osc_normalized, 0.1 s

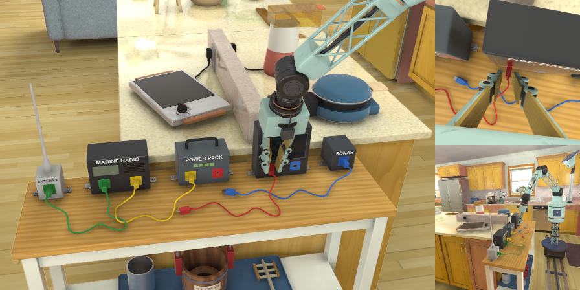R 828 -526 75, 0 -26 -96, -100 -1 0, 28. Base. Camera 1235 668 916, -16 -83 -53, -98 19 1

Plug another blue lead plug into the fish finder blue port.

[0.065, 0.030, 0.038, 0.000, -0.002, 0.167, 0.68, 0.000, 0.000, 0.001]
